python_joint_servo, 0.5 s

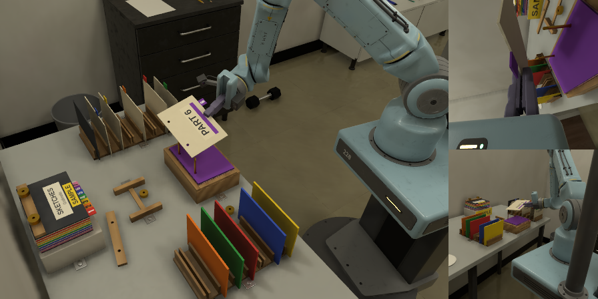R joints 34 48 -14 123 75 101 61, 517 -206 923, 85 47 -23, -11 -28 -96, 1. Torso joints 519. Base. Camera 806 508 1507, -32 -67 -67, -92 39 5
arm.servo_j([0.600, 0.836, -0.243, 2.149, 1.308, 1.757, 1.057])
arm.gripper.move(0.001)
torso.move(0.519)
base.move(0.000, 0.000, 0.000)

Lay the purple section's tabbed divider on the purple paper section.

arm.servo_j([0.658, 0.943, -0.143, 2.243, 1.346, 1.893, 1.007])
arm.gripper.move(0.000)
